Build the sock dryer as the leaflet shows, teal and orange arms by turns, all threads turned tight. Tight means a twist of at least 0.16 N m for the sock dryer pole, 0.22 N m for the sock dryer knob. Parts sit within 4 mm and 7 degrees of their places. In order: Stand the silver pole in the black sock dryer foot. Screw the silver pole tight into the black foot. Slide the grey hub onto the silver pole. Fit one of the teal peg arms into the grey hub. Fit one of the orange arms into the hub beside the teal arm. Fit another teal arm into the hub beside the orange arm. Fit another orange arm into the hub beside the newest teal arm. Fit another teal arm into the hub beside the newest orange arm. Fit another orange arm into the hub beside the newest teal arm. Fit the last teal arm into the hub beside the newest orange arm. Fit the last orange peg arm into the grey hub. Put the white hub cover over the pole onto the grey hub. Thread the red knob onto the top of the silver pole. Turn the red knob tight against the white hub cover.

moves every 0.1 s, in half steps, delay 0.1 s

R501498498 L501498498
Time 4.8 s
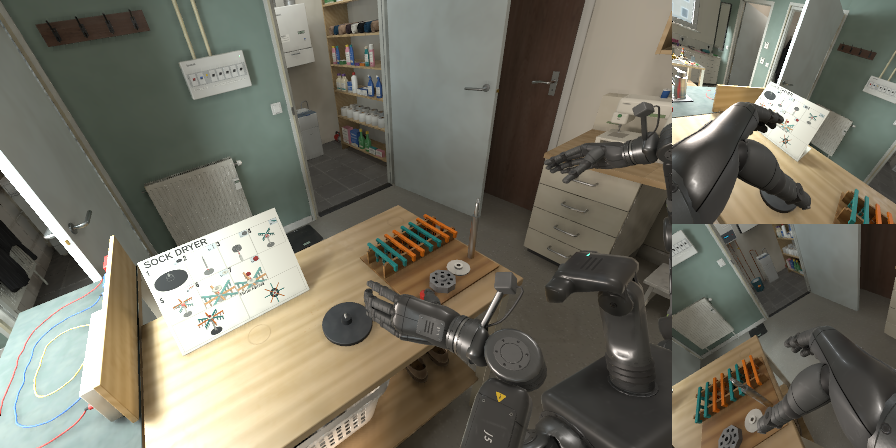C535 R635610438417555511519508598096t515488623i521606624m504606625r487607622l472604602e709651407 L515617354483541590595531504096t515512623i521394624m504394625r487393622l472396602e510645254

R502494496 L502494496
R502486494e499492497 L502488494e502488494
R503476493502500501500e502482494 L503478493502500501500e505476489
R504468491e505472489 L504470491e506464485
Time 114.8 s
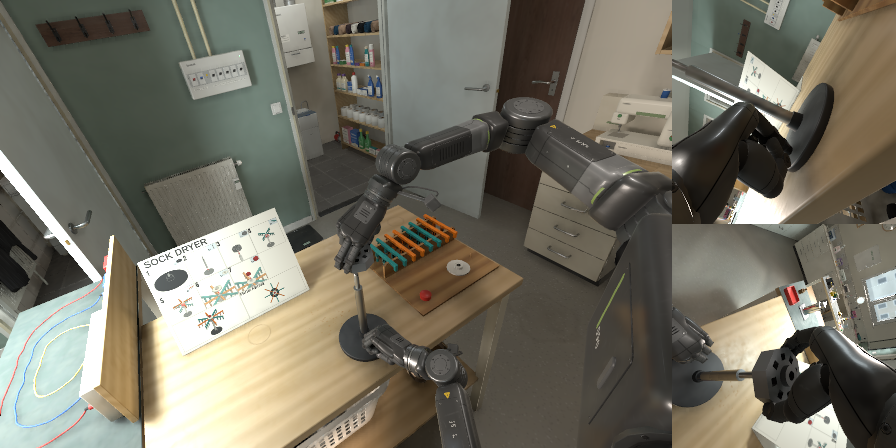C535 R495618382472594522438500421072t515505624i524591625m507591625r490543556l478542551e594568419 L497687368436574519537551423000t521456580i517449625m506457575r490460566l478462560e530667261

R496510498i499493501 Li501505498
Rt500516499i499491500m499492499 Li501505498
Rt501520499i499489500m500490499 Li501505498
Rt501522499m500489499 Li501505498
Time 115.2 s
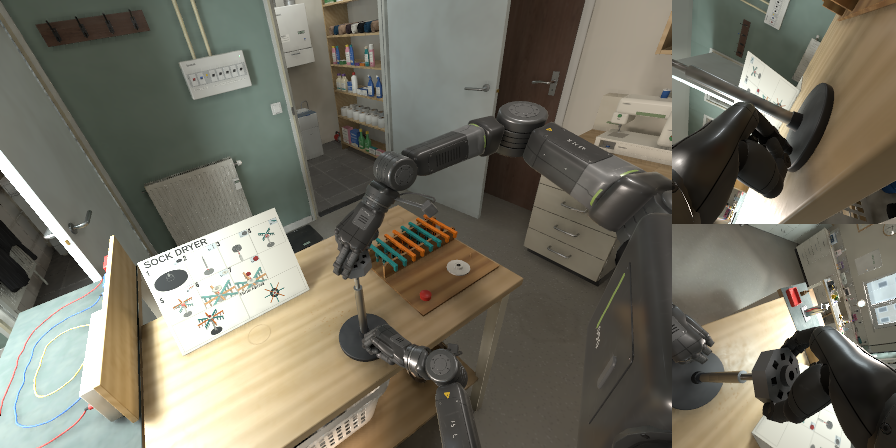C535 R494620382472593522439500421071t515505624i523591626m506591625r490543556l478542551e592570419 L497687368435574518537551423000t521456580i517449625m506457575r490460566l478462560e530667261

Rt501521499m500491499 Li501505498
Rt501519499i500491500 Li501505498
R499498497t501517499m500492499 Li501505498
Rm500493500
Rt501515500i499492501
Rt501514500i499493500m500494500
Rt501513500
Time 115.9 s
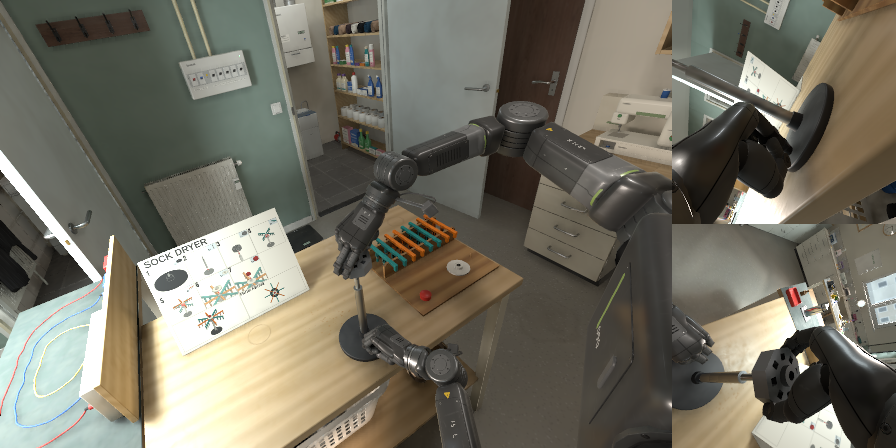C535 R494620382472593522439500421071t515505624i524591626m506591625r490543556l478542551e592570419 L497687368435574518537551423000t521456580i517449625m506457575r490460566l478462560e530667261

Rt501517499i500492500m500492499
R500502500500498500500t501518499i500491500
R500506500t501517500
R497512501497500501500t500515500i499493501m499493500 Li501504498
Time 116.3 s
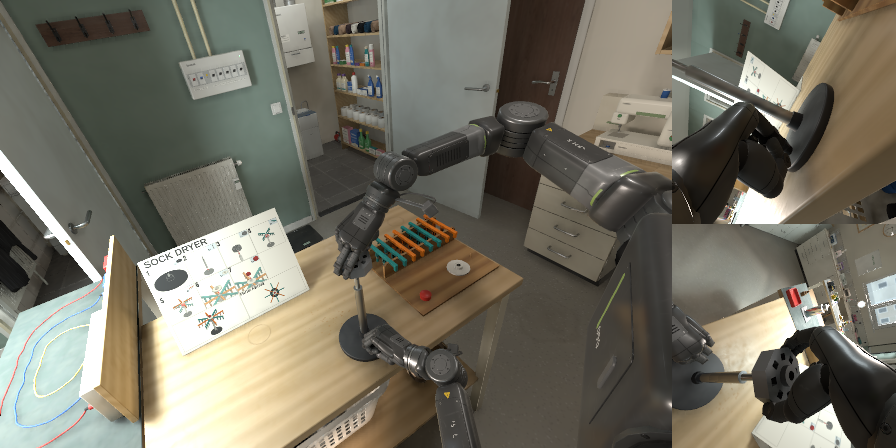C535 R494620382471593521440500420071t515505624i524591625m507591625r490543556l478542551e592570419 L497687368435574518537551423000t521456580i517449625m506457575r490460566l478462560e530667261

R498514499t500513500m499494500
R498516499500500500500
R498518499t501517499i500491500m500492499
R498518499t501523498i500488500m500489499 Li501504498
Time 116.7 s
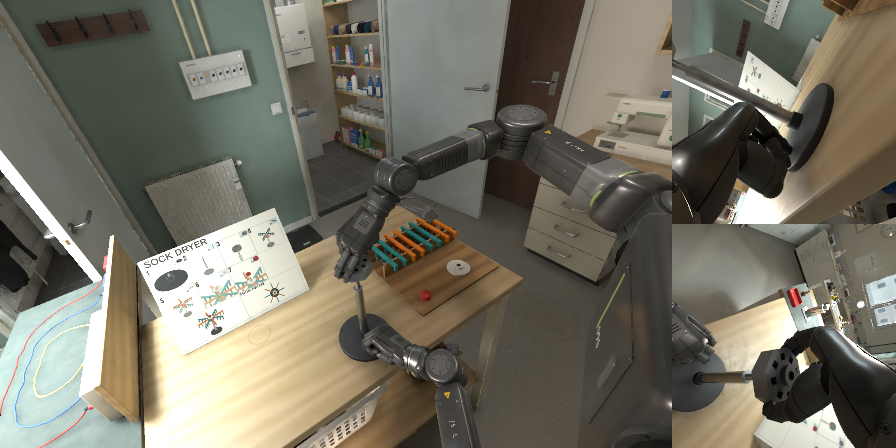C535 R494623382471593521440499420071t515505624i523591626m506591625r490543556l478542551e593572419 L497687368435574518537551423000t521456580i517449625m506457575r490460566l478462560e530667261

R498518499t501525498i500487500m500488499 Li501504498
R499518497t501523498i499488500m500489499 Li501504498
R501522498t501520499i499489500m500490499 Li501504498
R500526500t500518499i499491500m500491499 Li501504498
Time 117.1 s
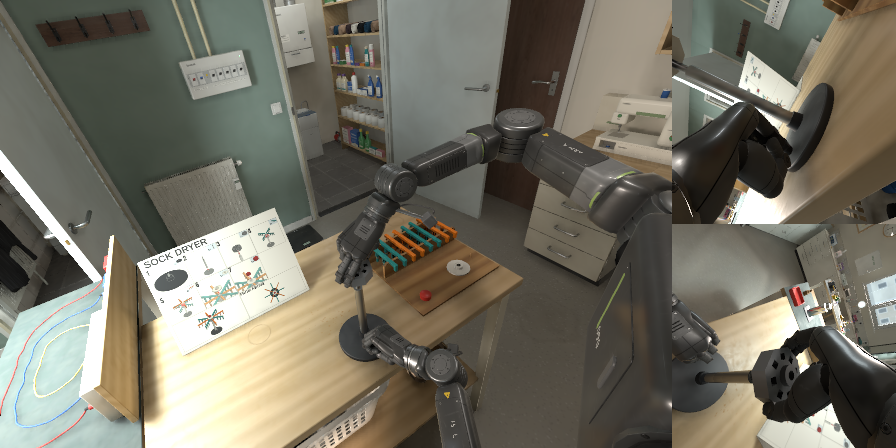C535 R494627382471593521440499420070t515505624i524591625m506591625r490543556l478542551e592574420 L497687368435574518537551423000t521456580i517449625m506457575r490460566l478462560e530667261

R498534499t500516499i499492500m500493499 Li501504498
R498536499t500515500m500493500e496510500 Li501504498
R499534497t500514500i500493501m500494500 Li501504498
R498526499t500513500
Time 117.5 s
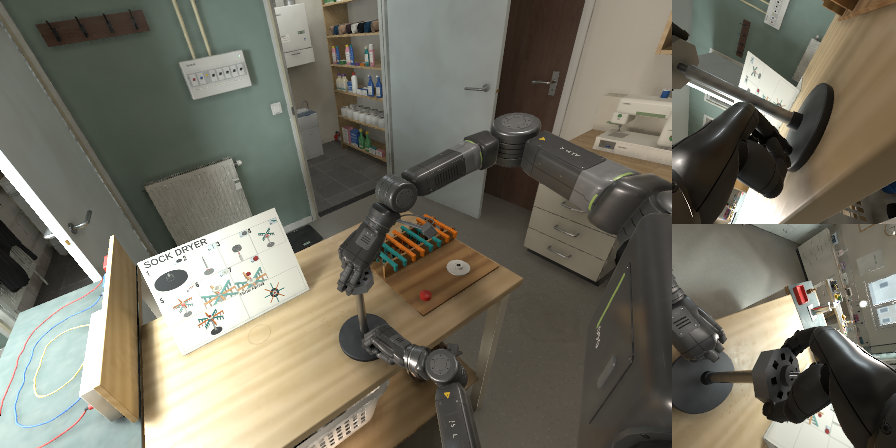C535 R494634382471593521440499420071t515505624i523591625m506591625r490543556l478542551e592576420 L497687368435574518537551423000t521456580i517449625m506457575r490460566l478462560e530667261

R499520497t500514500
R498510499t501520499i499489500m500490499
Rt501526498i499487500m499488499
Rt502527498i499486500m499487499
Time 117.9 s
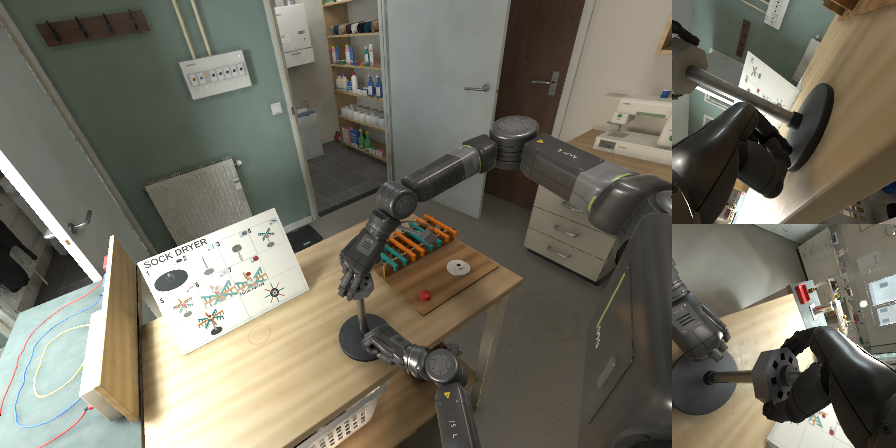C535 R494638382471593521440499420071t515505624i524591626m507591625r489543556l478542551e591578420 L497687368435574518537551423000t521456580i517449625m506457575r490460566l478462560e530667261

Rt502526498i499487500
Rt501524498i499488500m500489499 Li501504498
Rt501518499i499491500m500492499 Li501504498
Rt500506500i500497500m500497500 Li501504498
R498496499t500499500i500501500m500501500 Li501504498
R499478497t500499500i500501500m500501500 Li501504498
R500454500t500499500i500502500m500502500 Li501504498
R500428504t500498500i500502500m500502500 Li501503498
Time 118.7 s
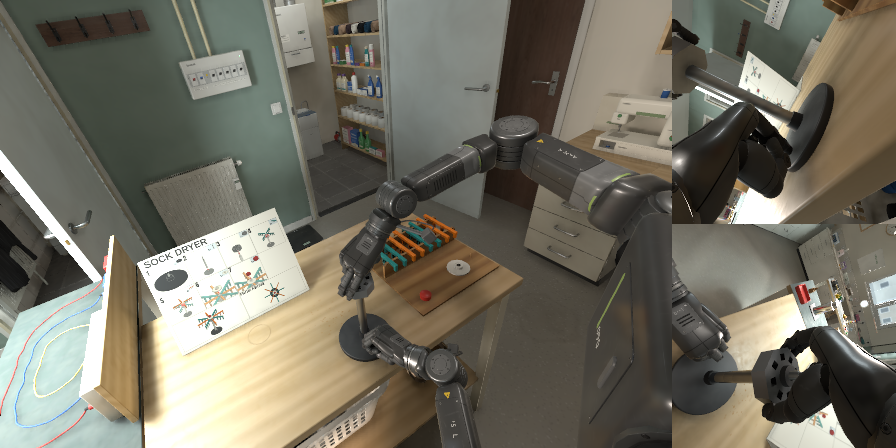C535 R494637382471594521440499420074t515503624i524592625m506592625r489543556l478542551e591577420 L497687368435574518537551423000t521456580i517449625m506457575r490460566l478462560e530667261

R502418510500502500500t500493500i500506500m500505500r500499501l500499501e516464498
R501440507t500493500i500506500m500505500r500499504
R501476503i500503500l501498505
Rr500499507l501499504
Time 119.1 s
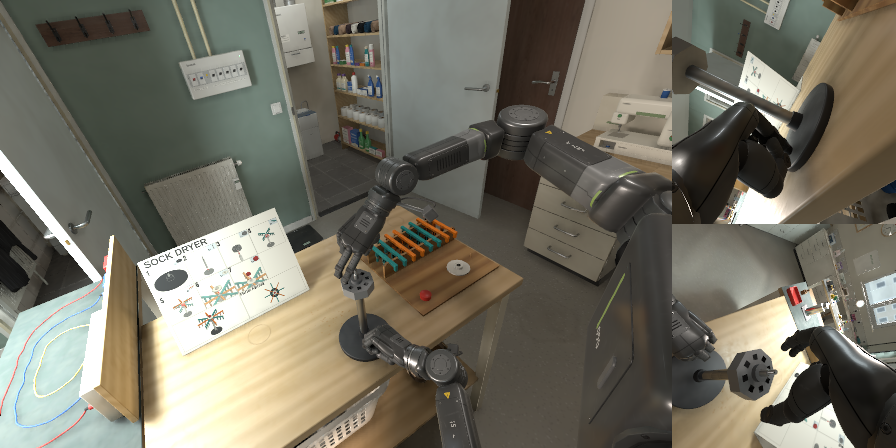C535 R495623384471593521439499421085t515497624i524598625m506597625r490542557l478541551e594572420 L497687368435574518537551423000t521456580i517449625m506457575r490460566l478462560e530667261

Rl501498504 Li501504498
Rr500499505l501498503
Rr500500502l501499503
R500498504t500503500i500498500m500497500r500500502l500500503
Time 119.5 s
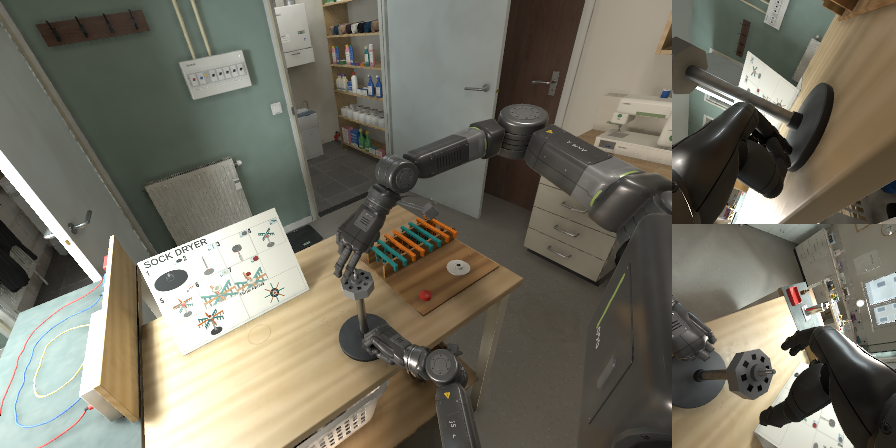C535 R495622384471593521439499421087t515495624i524598626m506598625r490540564l479539557e594572420 L497687368435574518537551423000t521456580i517449625m506457575r490460566l478462560e530667261

R512494540496506498500t500509500i500492500m500492500l500501502 Li501504498
R526492578494514500500t500512500i500489500m500488500 Li501504498
R535502602494518500500t500512500i500489500m500488500e558518516 Li501504498
R536520604494518500500t500512500i500489500m500488500e557520513 Li501504498
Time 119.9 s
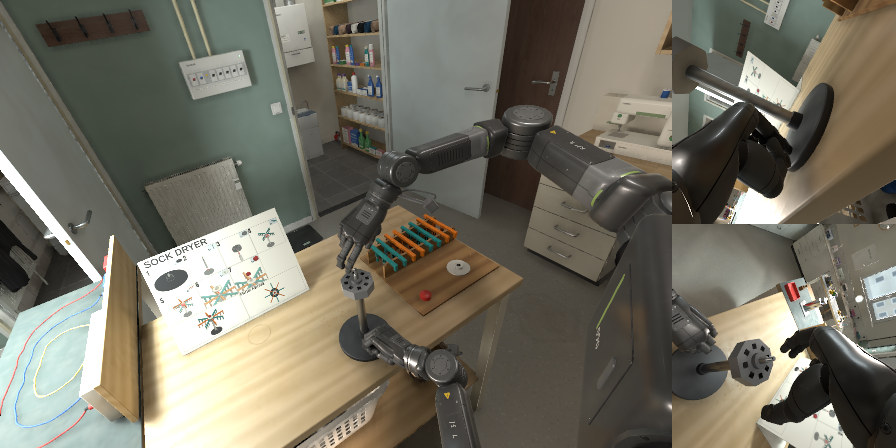C535 R497622391472594520436497423073t515503624i524591626m506591625r490540566l479539559e598573421 L497687368436574519537551423000t521456580i517449625m506457575r490460566l478462560e530667261

R534536599494516498500t500511500i500489500m500488500 Li501504498
R531548596494516498500t500511500i500489500m500488500 Li501504498
R528558588494514498500t500510500i500488500m500488500 Li501504498
R527566585494514498500t500509500i500494500m500495500 Li501504498
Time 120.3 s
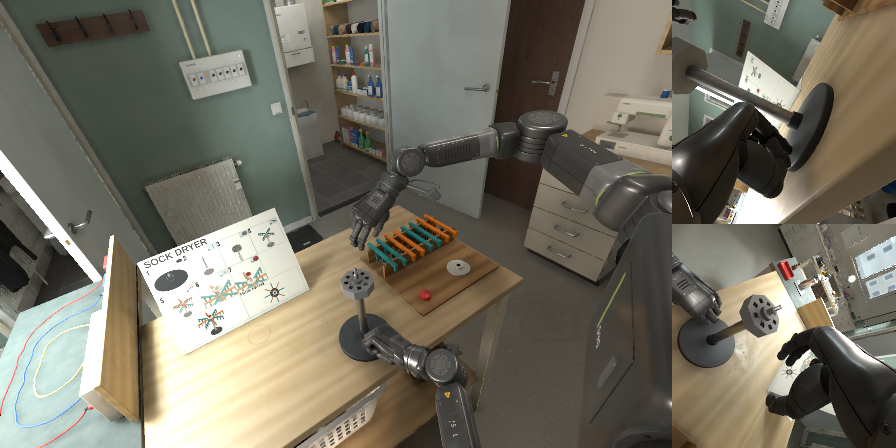C535 R504628412475595519427495432045t515517624i524577626m506576625r490540566l479539560e608579424 L497687368435574518537551423000t521456580i517449625m506457575r490460566l478462560e530667261

R527570581496514500500t500502500i500494500m500495500e523532503 Li501504498
R527574581496514500500t500503500 Li501504498
R527576581496514498500t500503499i500497499m500497499 Li501504498
R526574576496514498500t501515496i499492498m500493497r500500498l500500498
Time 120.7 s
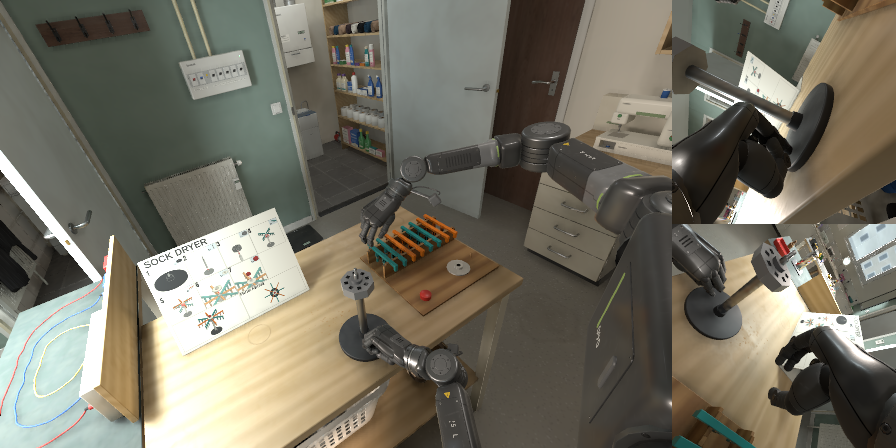C535 R510642429478596517421493439030t515523624i524568626m506568625r490540566l479539560e613586425 L497687368435574518537551423000t521456580i517449625m506457575r490460566l478462560e530667261

R522578570496512498500t500502500i500499500m500499500r501500500l501500500
R520586561496510498500t501509498i499495499m500496499r500500499l500500499
R512586540498508499500t499494502i500504501m500504502r500500501l500500501e486540496
R507582520m500503501e487538495
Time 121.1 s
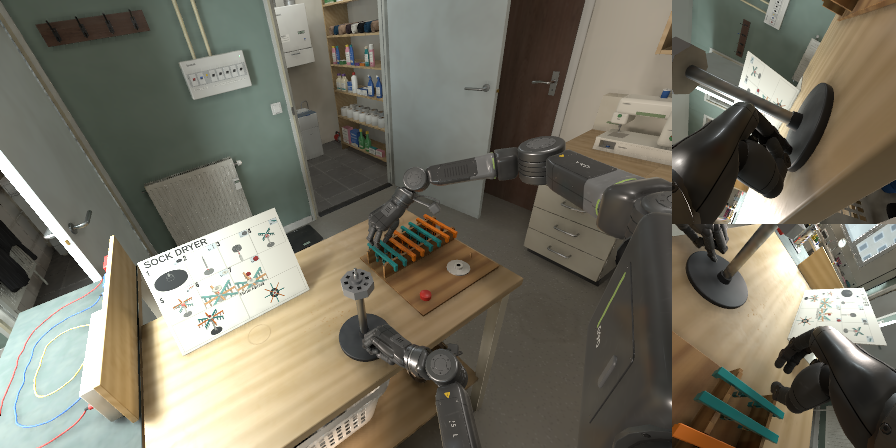C535 R515658443480597516416492446019t515531623i523564625m506564624r490540565l479539559e613595424 L497687368435574518537551423000t521456580i517449625m506457575r490460566l478462560e530667261

R501566507i501504501e487530495 Li501504498
R498548499
R499526497 Li501504498
Li501504498
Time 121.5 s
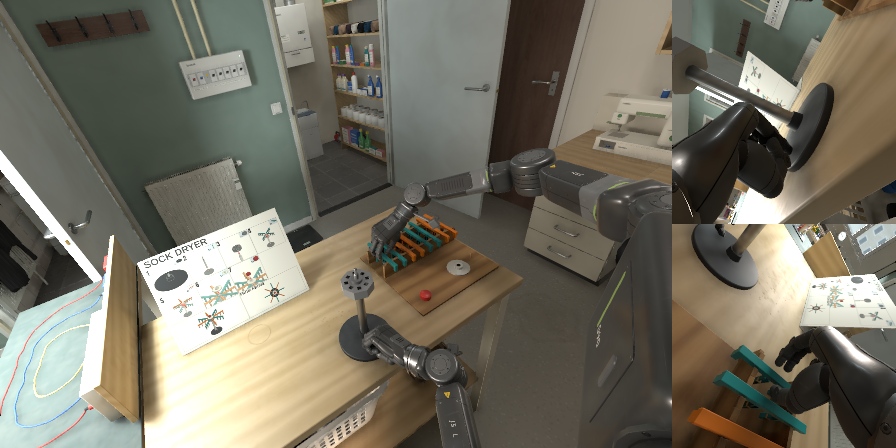C535 R516672446480597516415491448025t515527624i524567625m506567625r490540566l478539559e610601423 L497687368435574518537551423000t521456580i517449625m506457575r490460566l478462560e530666261

R498498499 Li501504498
hold
Rt501499500
Rt500505500i500495500m500495500
R499500497501500503500
Ri500495500m500495500
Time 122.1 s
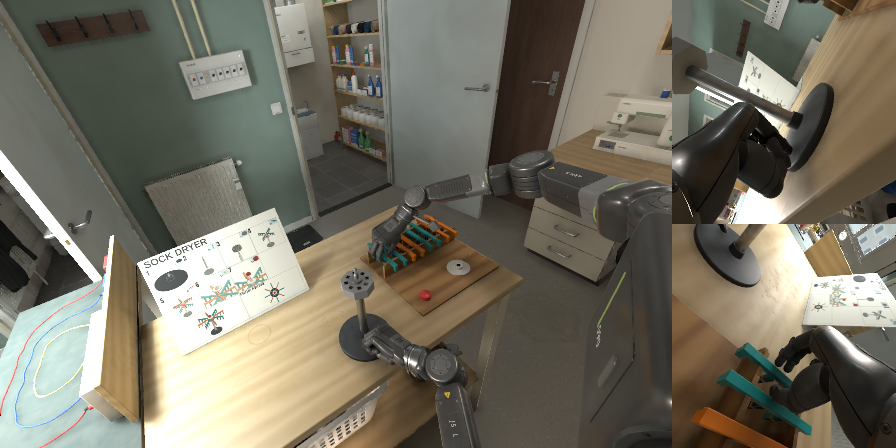C535 R516674446480597517415492448021t515529624i524565626m506565625r490540566l478539559e610602423 L497687368435574518537551423000t521456580i517449625m506457575r490460566l478462560e530666261

R499500497t500504500i500494500m500495500
Rt500504500m500496500
Rt501503499i499498499m500498499
Rt502516495i498492497m499492497r500500498l501500498
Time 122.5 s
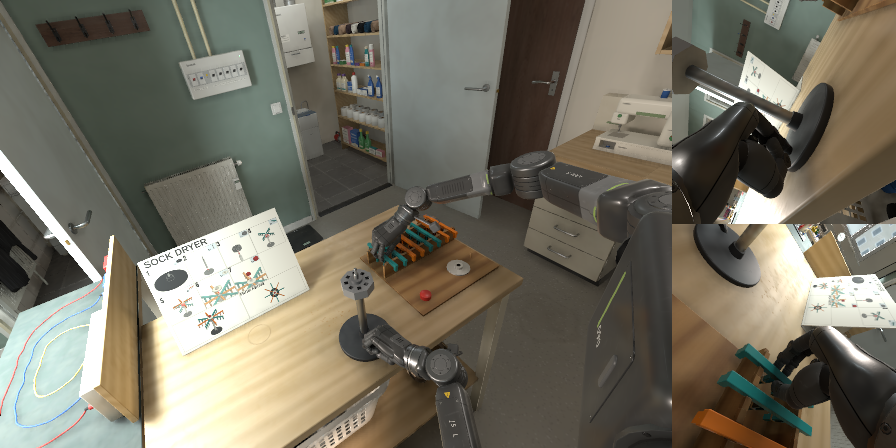C535 R516674446479596517415491448011t515533624i524559626m506559625r490540566l478539559e611602423 L497687368435574518537551423000t521456580i517449625m506457575r490460566l478462560e530666261

Rt502521492i498490496m499490495r500500497
Rt503525490i498487495m499488494l501501497
Rt503526489i498486495m500488494r500500497
R498488499t503524489i498487495r500500497l501500497
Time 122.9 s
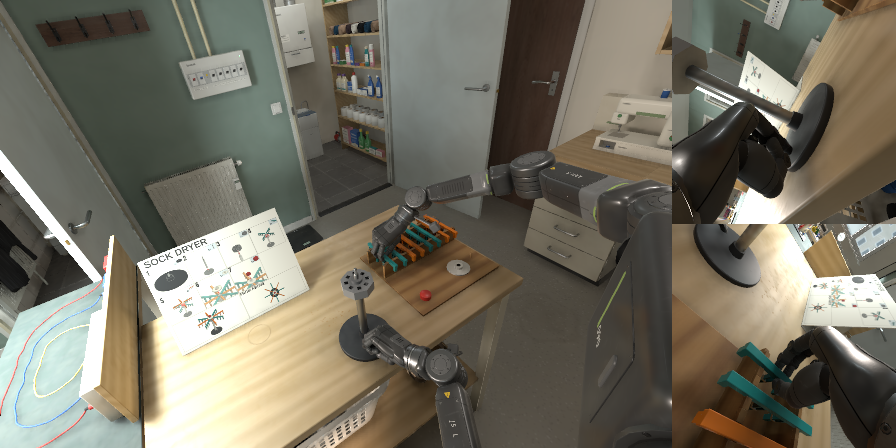C535 R516674446479596517415491448006t515536624i523558625m506558624r490540563l479539557e611603423 L497687368435574518537551423000t521456580i517449625m506457575r490460566l478462560e530666261

R498470499t502523491m500489495l500500498
R498448499t502520492i498490496m499490496r500500497l500500498
R498428499t501517494i498492497m498492497l500500498 Li501504498
R499410497t501514495i498494498m499493497r500501497l500501498e512454507 Li501504498
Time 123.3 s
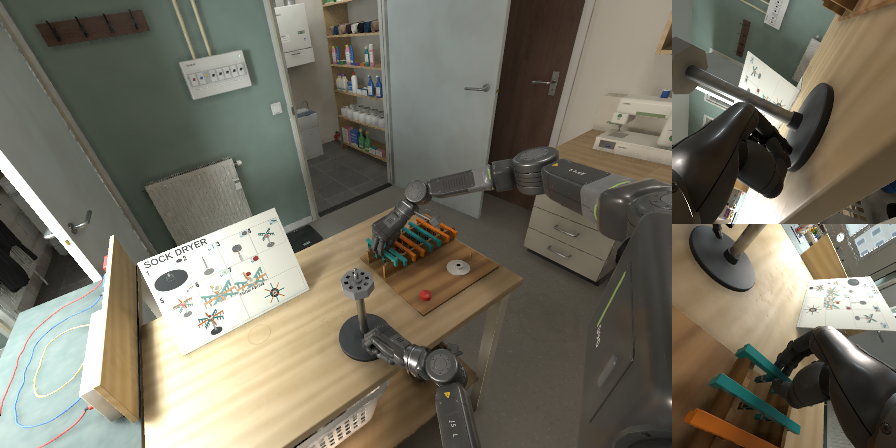C535 R516667446479596517415491448006t515536624i524557625m507558625r490540560l479540554e612600424 L497687368435574518537551423000t521456580i517449625m506457575r490460566l478462560e530666261

R499396497t501511496i499495498m499494497l500501498
R499390497t501509497i499496499m500495498r500501498
R498386499t500508498r500501498l500501499 Li501504498
R495386496t500511496i499494498m500494497l500501499
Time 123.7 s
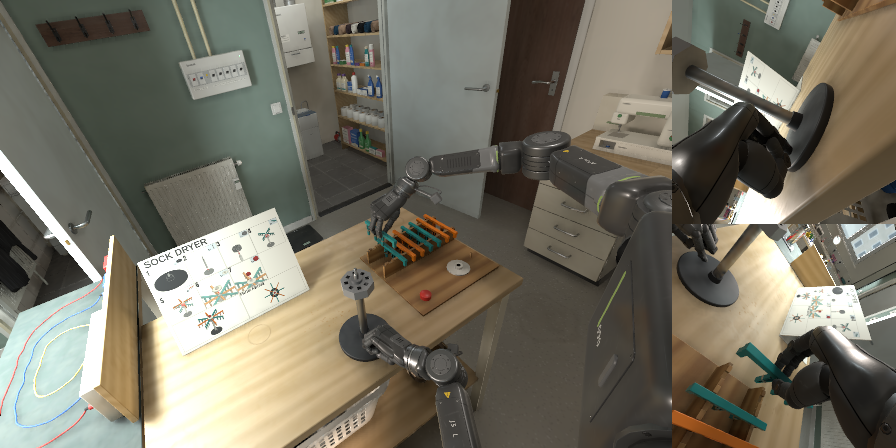C535 R516646446479596517415491448008t515535624i523558625m506558625r490541557l478541552e615591424 L497687368435574518537551423000t521456580i517449625m506457575r490460566l478462560e530666261

R492388488500502500500t501513496i499493498r499501499e505452498
R485396474502506501500t501513496m499493497r499501499e508452497
R475404457503510503500e506456496 Li501504498
R461422438504514506500e500458496
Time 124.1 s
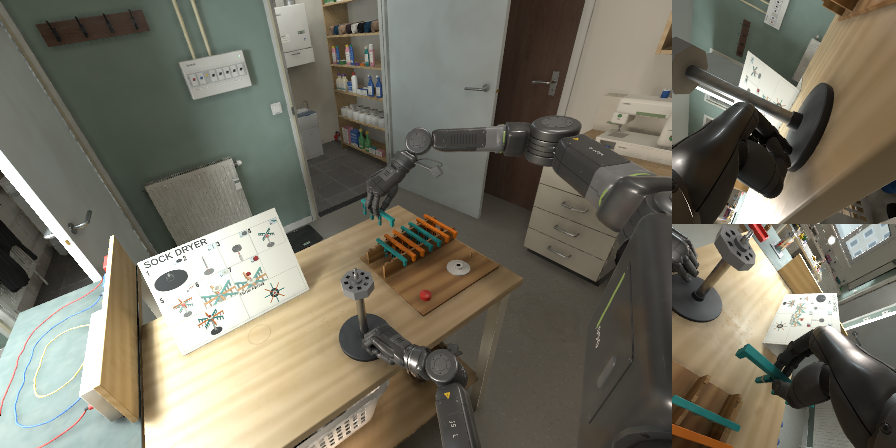C535 R515625443479596518414491450007t515535624i523558625m506558625r490542556l478542551e616582424 L497687368435574518537551423000t521456580i517449625m506457575r490460566l478462560e530667261

R451448421505518509500t501512496i499494498m500494498
R444470407507522509500t500511497i500495498m500495498
R442490402507522509500t500510497
R440502401506524511500t500509498i500496499m500496498
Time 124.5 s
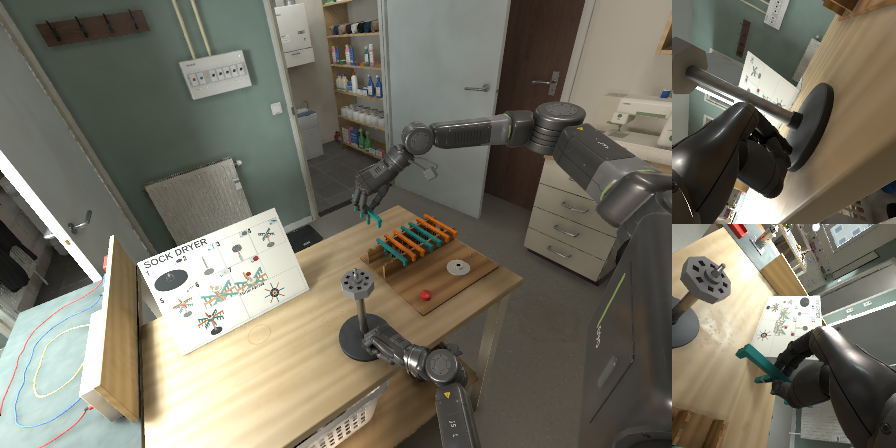C535 R505615427476594525408487462007t515535624i524557625m506558625r489543556l478542551e615574423 L497687368435574518537551423000t521456580i517449625m506457575r490460566l478462560e530667261

R442508402506524511500t500508498i499497499
R445514409505522509500t500507498i499498499e440474488
R451528421505518509500t500505498i499498499m499497498r500500501
R465540444504514506500t500504499i500499500m499498499r500500502l501499502
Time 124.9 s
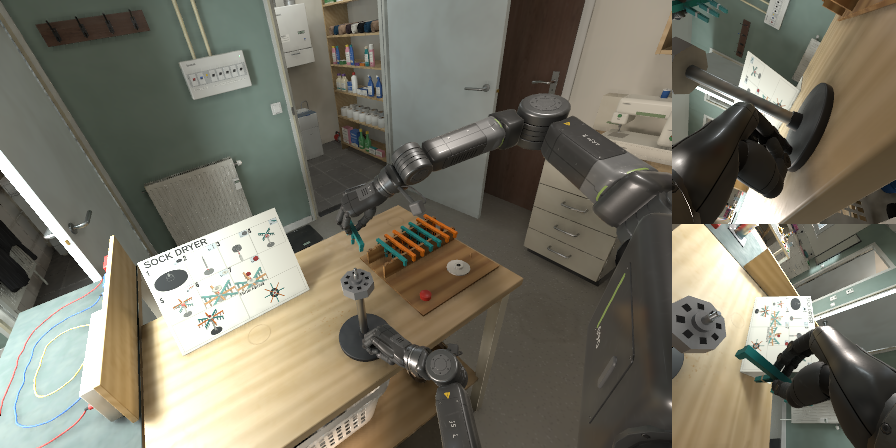C535 R494617408475591533405483475008t514535624i524558625m507558625r489543556l478542551e605568421 L497687368435574518537551423000t521456580i517449625m506457575r490460566l478462560e530667261

R482546471r500499503
R493536491499504502500t501508497i500497499m500496498
Rt501511497i499495499m500495498r500500499
R498504499t501509497r500501498l500501499
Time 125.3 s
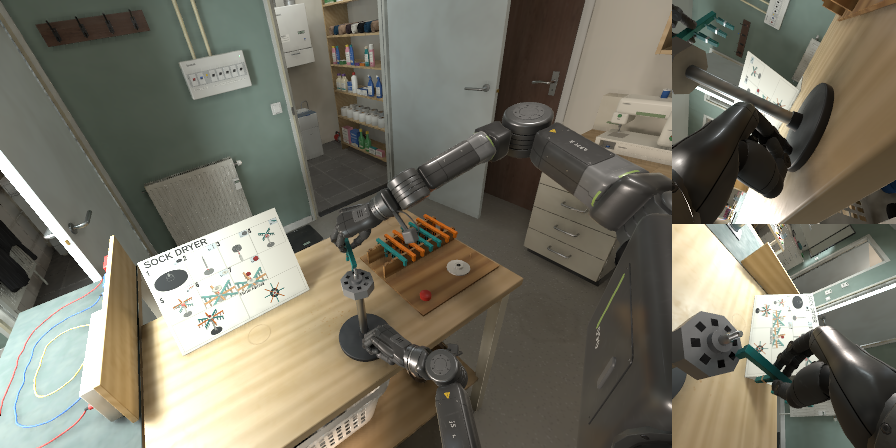C535 R491626403474590535404481480008t515535624i524558625m506558625r490542559l479541553e597572421 L497687368435574518537551423000t521456580i517449625m506457575r490460566l478462560e530667261

Rt501510497i499495498m500494498
Ri499495498r500501498l500501499
Rt500508498i499497499m500496499l500500499
R496502498t500507498
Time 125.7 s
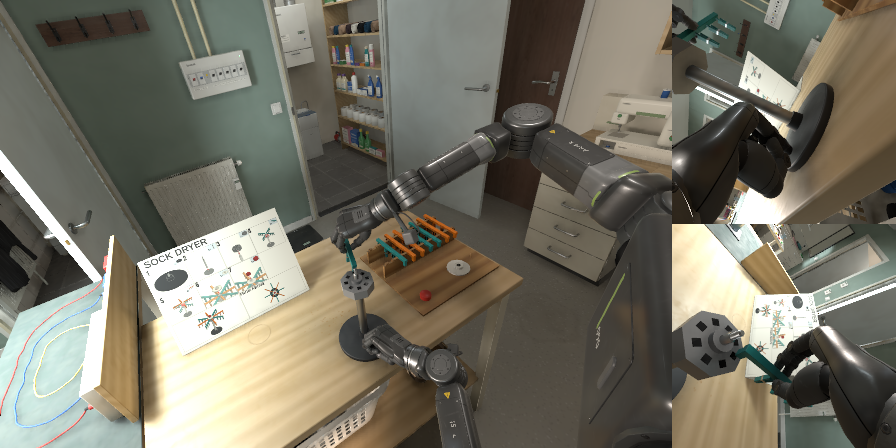C535 R491626403474590535404480480008t515535624i524557625m506558625r490543557l478542552e597572421 L497687368435574518537551423000t521456580i517449625m506457575r490460566l478462560e530667261

R496506498
R496508498t500505499i500497499r500500501l501500501
R498508499t500504499i500498499m500497498r500499502
R503506499t500503499i500499499r500499503l501499503
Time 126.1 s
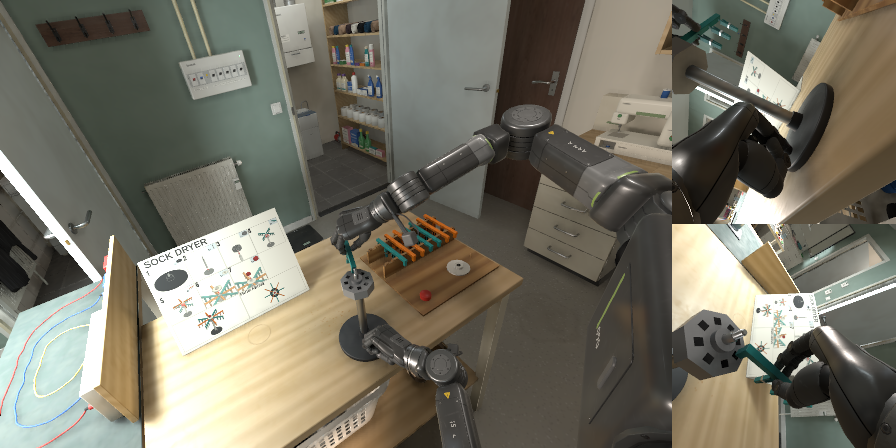C535 R490627403474590535404480480008t515534624i524558626m506558626r490543557l478541552e597573421 L497687368435574518537551423000t521456580i517449625m506457575r490460566l478462560e530667261

R505504498t500503499m500499499r500499503
R502506501496500494500r500499503l500499503
R495510502491502485500t500508498i499497500m499497499
R488514502490502483500t501512497i499495499m499494498r500500499l500500499e476480490
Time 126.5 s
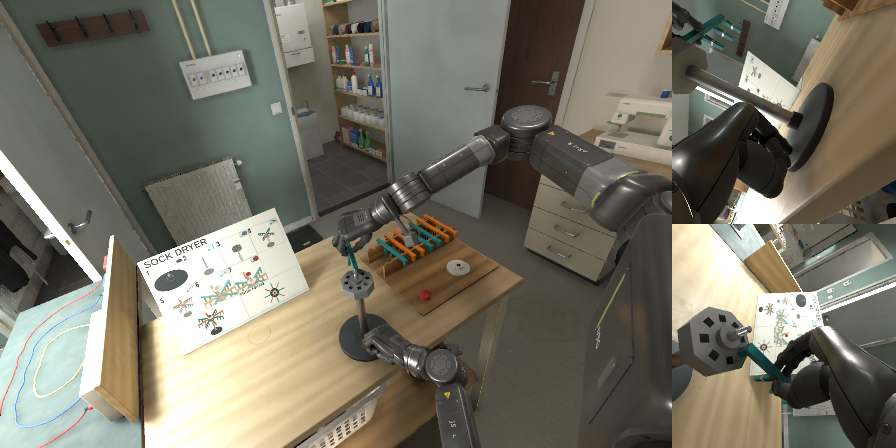C535 R491629403477591534403483480009t515534624i524558625m507558625r490541560l478540555e597573421 L497687368435574518537551423000t521456580i517449625m506457575r490460566l478462560e530667261

R488516502490502483500t501514496i499494498m499493497r500501497
R493518501490500487500t501511497m500493497l501501498
R495516502493500491500t501508498i500496499m500495498r500501497l501501498
Rt501506498i500497499m500496498l500501498
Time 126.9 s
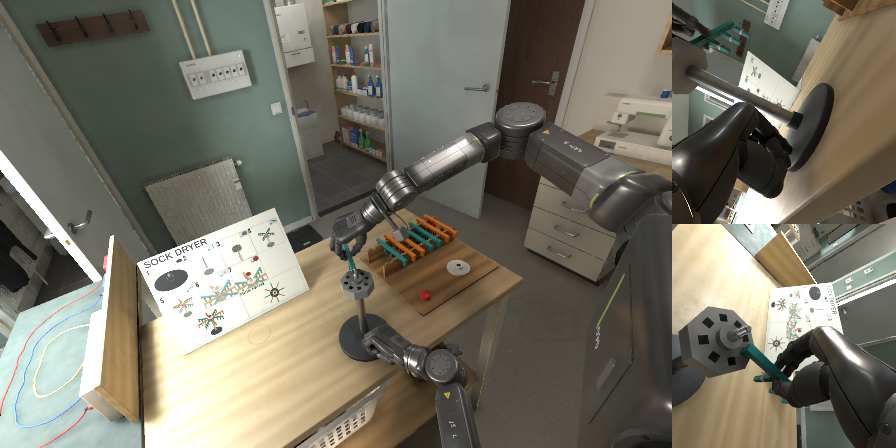C535 R490632403487595527402491482007t514535624i524557625m506558625r490542558l479541553e593571419 L497687368436574518537551423000t521456580i517449625m506457575r490460566l478462560e530667261

Rt500505499i500498500m500497499r499500500l500500499
Rt500504499r500500502l500499501
Rt500503499i499499500m500498499r500499503l501499503
Rr500499503l501499503
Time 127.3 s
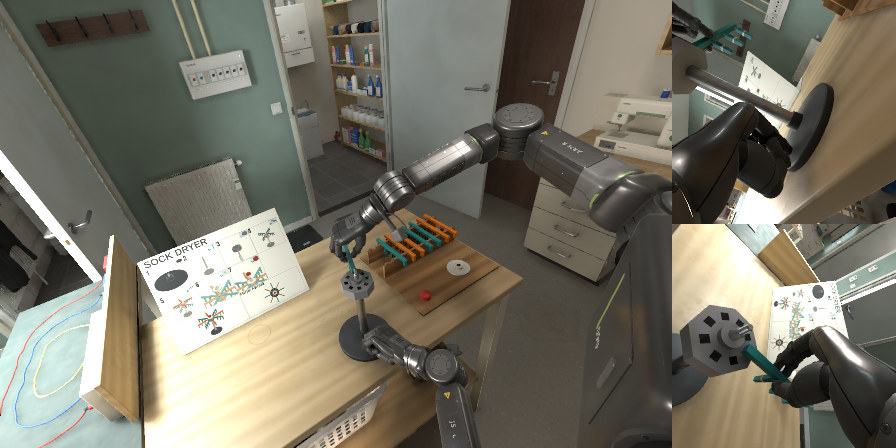C535 R490633403488596527402493482009t515534625i524558626m506558625r490542558l478541552e592571419 L497687368435574518537551423000t521456580i517449625m506457575r490460566l478462560e530667261

R506500500498508499500t500502500i500499500m500499500r500500501l500500501
R520500500498520499500t500501500i501500500m500500501r500500498l500500498
R533500499500528500500t500499500i501501500m500501500r500500498l500500498
R544498495500530500500t500498500i500502500m500502500r500500498l500501498 Li501504498
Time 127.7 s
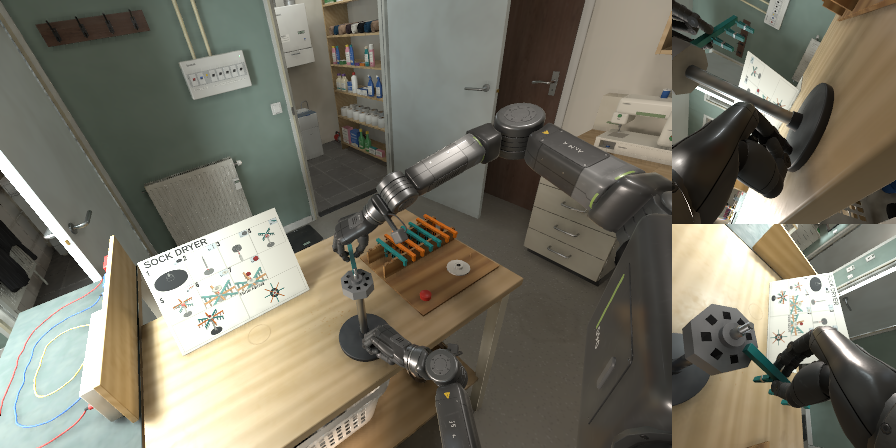C535 R493633404491596527401493491010t515533625i525558626m506558626r490542559l478540553e593571419 L497687368435574518537551423000t521456580i517449625m506457575r490460566l478462560e530667261

R548498490500532500500t500498500i500502500m500503500
R547498485501534498500t500497500i500503500m500503500
R543498481501534498500t500493499i500508499m500508499r500500502l501499502e503490499
R535498478500532500500t500495499i499507499m500506499r500500504l501498503e493486495
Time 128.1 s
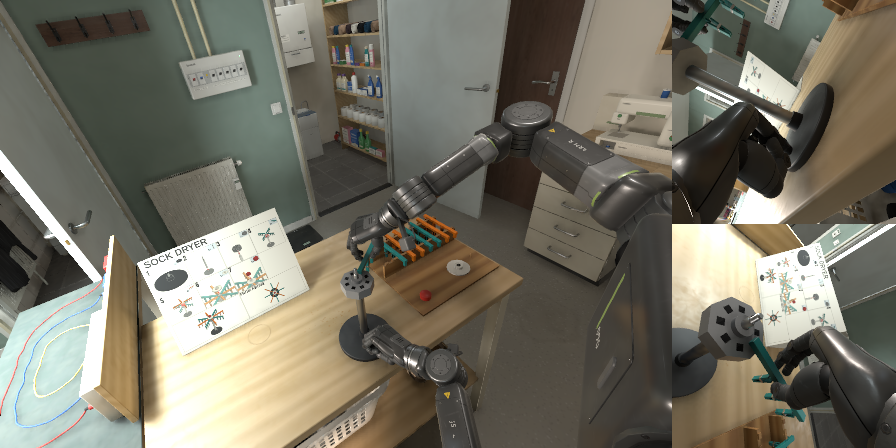C535 R503633402497596528401493513016t514530625i525562626m506561626r490542558l478541552e597571420 L497687368435574518537551423000t521456580i517449625m506457575r490460566l478462560e530667261

R523488481500526500500r500499503l500499502e492484494
R508472491r500500502l501498503 Li501504498
R503452508501500498500r500500502l501499503
R508440527501488498500r500500502l501499503
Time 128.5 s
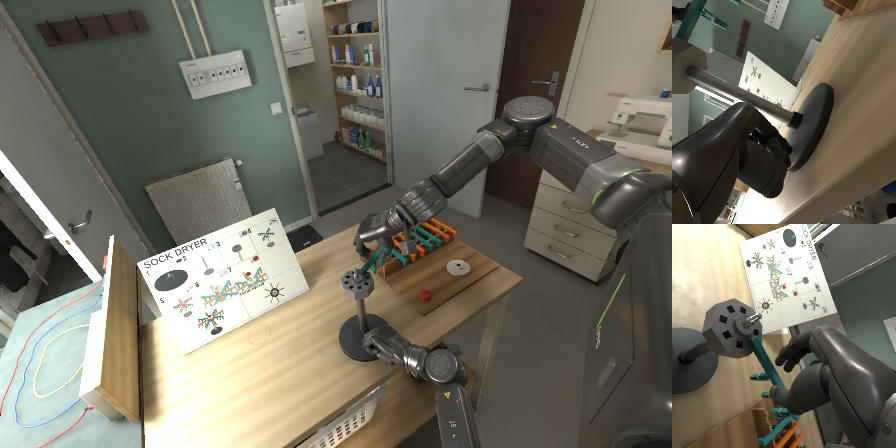C535 R507630399500596528404492527026t514526624i524568625m506567625r490541561l479539556e596568420 L497687368435574518537551423000t521456580i517449625m506457575r490460566l478462560e530667261

R521450552498478499500i500499500r500500502
R533474575498468499500r500500502l500500501 Li501504498
R542492590498464499500r500500502l500500501e605522514
R545498593497460501500
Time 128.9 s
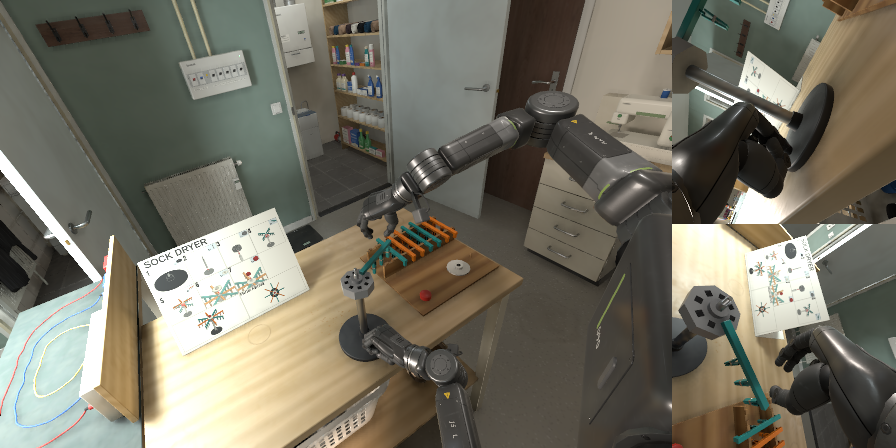C535 R512622411497596528401493511026t514526624i524567625m506567625r490541564l479538558e609568422 L497687368435574518537551423000t521456580i517449625m506457575r490460566l478462560e530667261

R545504593497460501500r500499501l500501501
R543512594498460499500r500499501 Li501504498
R542526591500460500500
R541542589500462500500
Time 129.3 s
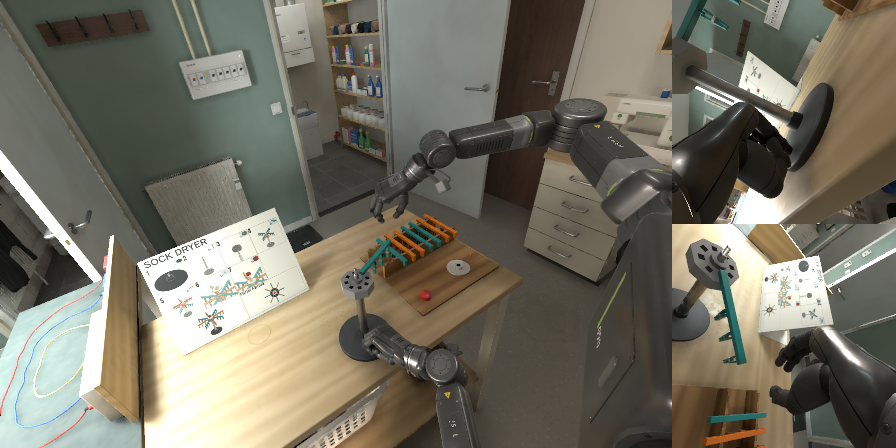C535 R521623430489597524402493484026t514526624i524567625m506567625r490540566l479539559e625574423 L497687368435574518537551423000t521456580i517449625m506457575r490460566l478462560e530667261

R539562584500464500500
R534578573500468500500
R528588562500472500500e490536504
R524596551500476500500 Li501504498
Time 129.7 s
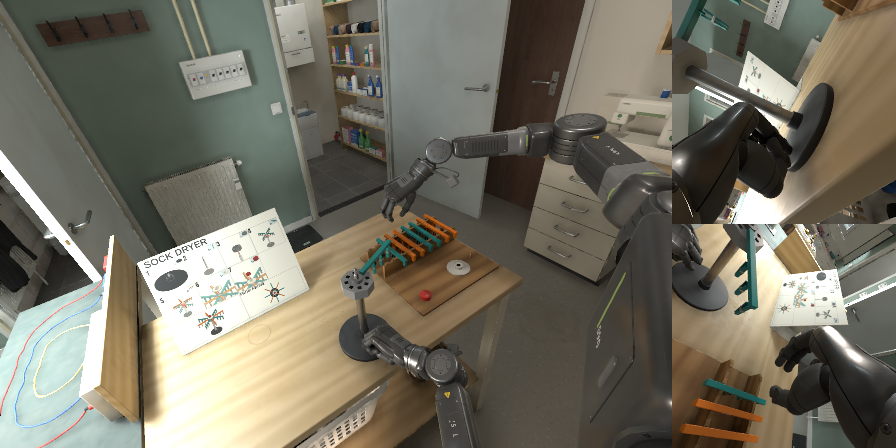C535 R529637446484597520408492462026t514526624i524567625m506567625r490540566l479539559e629582423 L497687368435574518537551423000t521456580i517449625m506457575r490460566l478462560e530667261

R517602542500480500500 Li501504498
R515608532501484498500 Li501504498
R510602524501488498500
R505594513e474542500 Li501504498
